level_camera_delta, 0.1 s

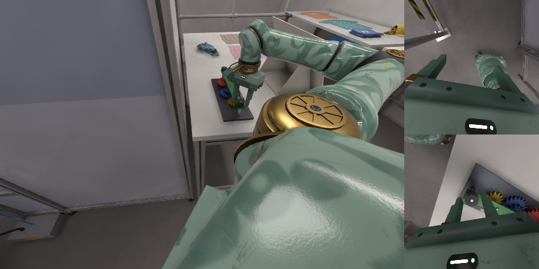R 151 341 483, 1 100 0, -74 1 67, 42. L -451 281 -280, 0 100 1, 47 0 88, 110. Base. Head -62 48. Camera 1280, 0 74 67, 100 0 0

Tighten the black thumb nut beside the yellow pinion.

R500499500500448500500 L500500500 B500500500
